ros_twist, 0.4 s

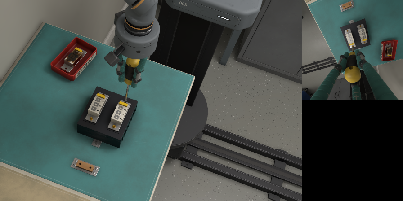R 482 -75 1037, -1 0 -100, 42 -91 0, 28. Base. Camera 1113 77 1915, -55 -7 -83, -33 93 14

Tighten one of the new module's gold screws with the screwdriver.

twist: {linear: {x: -0.002, y: -0.005, z: 0.001}, angular: {x: 0.02, y: 0.01, z: 1.94}}
gripper: {position: 0.019}
cmd_vel: {linear: {x: 0.000, y: 0.000}, angular: {z: 0.000}}
